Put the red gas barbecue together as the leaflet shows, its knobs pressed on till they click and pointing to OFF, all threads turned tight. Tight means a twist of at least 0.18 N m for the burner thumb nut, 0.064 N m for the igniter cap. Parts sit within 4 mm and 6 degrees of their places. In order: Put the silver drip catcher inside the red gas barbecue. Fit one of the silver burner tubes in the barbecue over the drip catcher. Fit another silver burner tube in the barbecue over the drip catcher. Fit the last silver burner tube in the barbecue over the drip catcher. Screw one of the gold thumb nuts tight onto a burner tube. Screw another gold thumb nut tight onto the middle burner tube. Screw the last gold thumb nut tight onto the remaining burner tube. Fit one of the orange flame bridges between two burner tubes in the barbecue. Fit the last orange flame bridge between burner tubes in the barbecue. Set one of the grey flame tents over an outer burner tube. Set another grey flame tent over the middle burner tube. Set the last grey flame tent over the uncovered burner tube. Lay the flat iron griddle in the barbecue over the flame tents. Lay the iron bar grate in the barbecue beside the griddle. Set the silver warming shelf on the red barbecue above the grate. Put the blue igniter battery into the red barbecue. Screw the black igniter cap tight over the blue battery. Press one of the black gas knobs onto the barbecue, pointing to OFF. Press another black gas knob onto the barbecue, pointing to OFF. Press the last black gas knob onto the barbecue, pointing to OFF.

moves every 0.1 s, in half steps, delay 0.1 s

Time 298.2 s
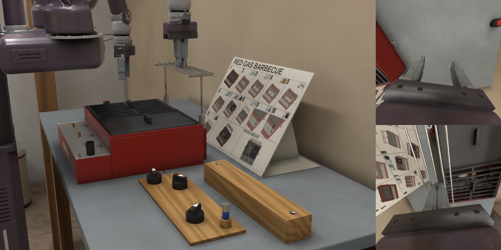C516 R494551585501600499408501460005e467440550 L436573668500600500505500600064e421455638

R499508496
R500510498 L500498498
R500510500
R500508498
R500508498
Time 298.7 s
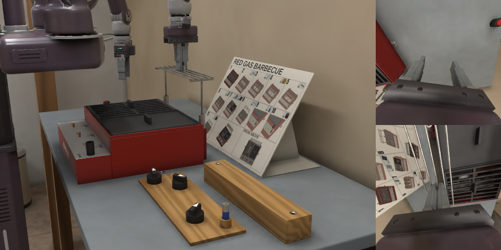C516 R494554585501600499408501460005e469441551 L436573668500600500505500600064e421455638

R500508498
R498508499
R498508499
R500508498
R500506498
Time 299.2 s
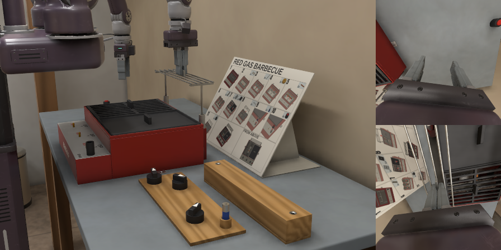C516 R494558585501600499408501460005e470444552 L436573668500600500505500600064e421455638

R500506498
R500508498
R500508498
R500508498
R500508498
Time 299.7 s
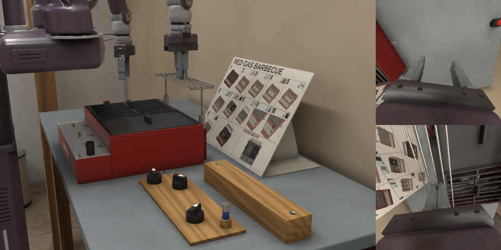C516 R494560585501600499408501460005e471445553 L436573668500600500505500600064e421455638

R500508498
R498506499
hold
hold
hold
R500498500500500500500
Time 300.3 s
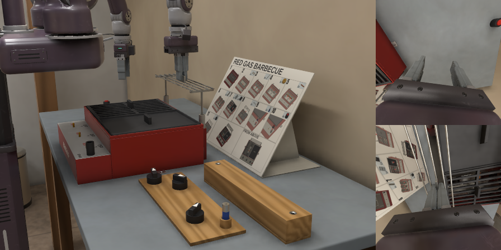C516 R494561584501600500408501460005e471446554 L436573668500600500505500600064e421455638

hold
hold
R498498499
R498498499500500500500
hold
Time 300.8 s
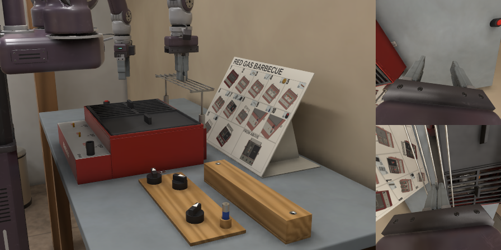C516 R494561585500600500408500460005e471446554 L436573668500600500505500600064e421455638

R500498498
hold
hold
R498498499500500500513
hold
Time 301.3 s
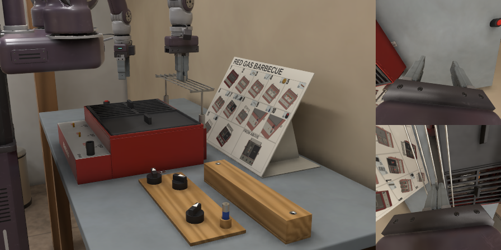C516 R494561585500600499408500460006e471446554 L436573668500600500505500600064e421455638

hold
hold
R499488496501500498500
R499472496
R499456480500506500540
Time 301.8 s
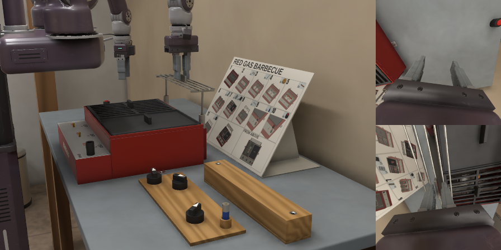C516 R494560585500600500408500460018e471445553 L436573668500600500505500600064e421455638

R507446451500516500540
R514462421500524500534
R517492397500532500500
R520514386498536500500
R519524382498538500500
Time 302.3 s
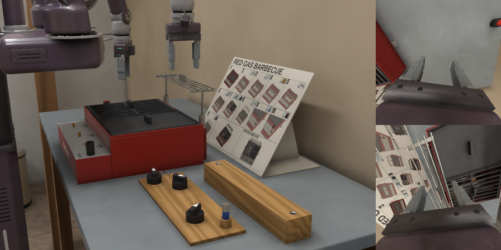C516 R497552570501600501403501476064e470436541 L436573668500600500505500600064e421455638

R520526384498538500500
R520526384498536500500
R519526382500536498500
R519526380500538498500
R517526383498538500500
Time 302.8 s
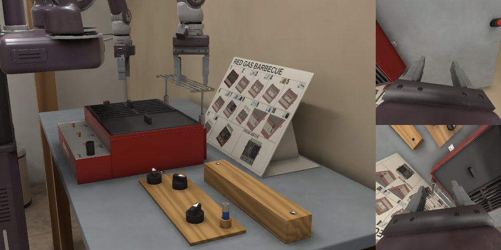C516 R503559539500600501401500511064e479437526 L436573668500600500505500600064e421455638

R520528384498536500500
R520528384498536499500
R519528382498538499500
R519526382498538499500
R517526383498538500500
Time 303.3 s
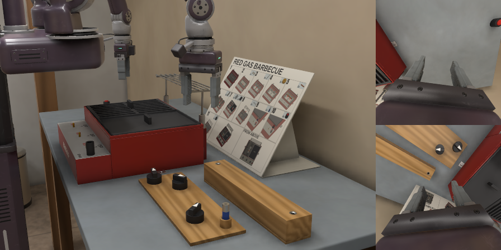C516 R509566508500600501410500544064e488442506 L436573668500600500505500600064e421455638

R517526383498538500500
R519526382498536499500
R520526384498536499500
R518528385498538500500
R518530385498538500500
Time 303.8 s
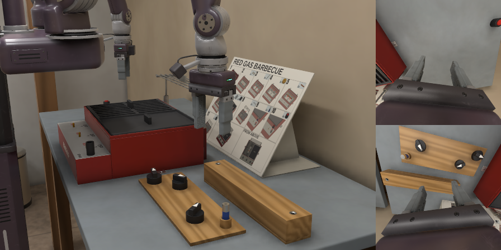C516 R515573477501600501431500572064e492451484 L436573668500600500505500600064e421455638

R518532387498536499500
R515542400498532499500
R512554419498526500500
R508554447498518500500
R502544475
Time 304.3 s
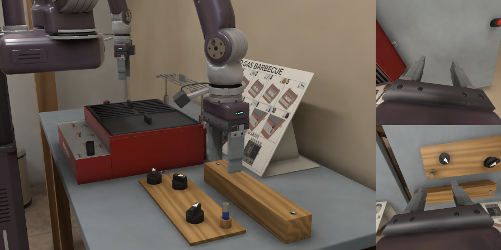C516 R520584450500600501456499590064e493465466 L436573668500600500505500600064e421455638

R498528492
R498512499498502499500
hold
hold
hold
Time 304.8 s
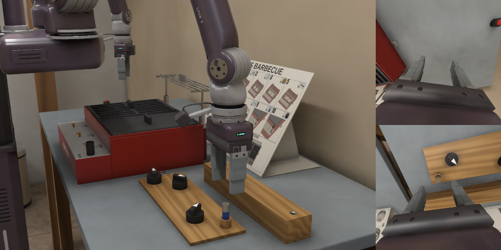C516 R521591446500600500460500592064e494472464 L436573668500600500505500600064e421455638

hold
hold
R496498501
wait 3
R496510501500500500466
R496524499
R495536497
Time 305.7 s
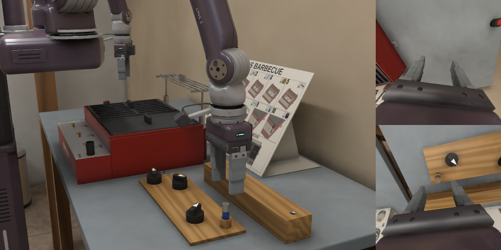C516 R520592446500600500460501592049e494472464 L436573668500600500505500600064e421455638

R495540497
R498536499
R498528500
R498518500
R498508500
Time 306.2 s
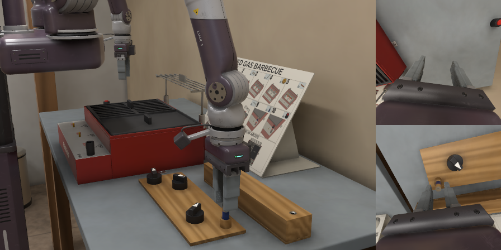C516 R520602446500600500460500592030e496481462 L436573668500600500505500600064e421455638

hold
R498498500
R498498500500500500470
hold
hold
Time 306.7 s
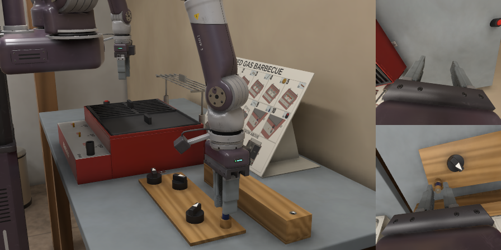C516 R520603446500600500460500592013e496483462 L436573668500600500505500600064e421455638

hold
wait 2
R498486500
R498472500
R496458501
R496448501
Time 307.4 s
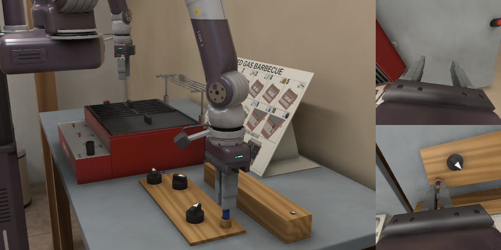C516 R520600446500600500460500592013e495478463 L436573668500600500505500600064e421455638

R496454501
R498466500
hold
R498494500
hold
